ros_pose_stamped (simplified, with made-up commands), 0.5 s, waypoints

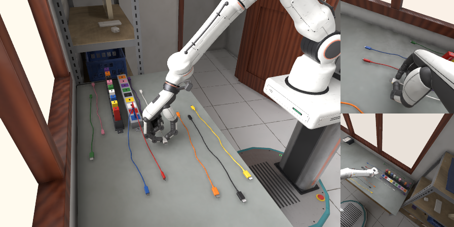R 705 16 28, -13 35 -93, 99 -3 -15, 1, tips 24 49 156, 26 80 157, 9 62 91, -14 58 81, -31 59 74. Base. Camera 881 637 651, -25 -76 -61, -95 31 0
pose: {position: {x: 0.7052, y: 0.0160, z: 0.0283}, orientation: {x: -0.714, y: -0.674, z: -0.072, w: 0.174}}
gripper: {position: 0.0007}
thumb: {thumb_x: 0.0243, thumb_y: 0.0490, thumb_z: 0.1561}
index: {index_x: 0.0257, index_y: 0.0798, index_z: 0.1573}
middle: {middle_x: 0.0092, middle_y: 0.0623, middle_z: 0.0911}
ring: {ring_x: -0.0137, ring_y: 0.0582, ring_z: 0.0814}
little: {little_x: -0.0307, little_y: 0.0586, little_z: 0.0737}
base: {forward: 0.0000, left: 0.0000, turn_left: 0.000}

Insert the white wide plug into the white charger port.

pose: {position: {x: 0.7057, y: 0.0162, z: 0.0360}, orientation: {x: -0.714, y: -0.674, z: -0.071, w: 0.175}}
gripper: {position: 0.0004}
thumb: {thumb_x: 0.0283, thumb_y: 0.0758, thumb_z: 0.1408}
index: {index_x: 0.0311, index_y: 0.0559, index_z: 0.1424}
middle: {middle_x: 0.0092, middle_y: 0.0637, middle_z: 0.0888}
ring: {ring_x: -0.0145, ring_y: 0.0608, ring_z: 0.0795}
little: {little_x: -0.0304, little_y: 0.0591, little_z: 0.0727}
base: {forward: -0.0007, left: 0.0008, turn_left: 0.000}
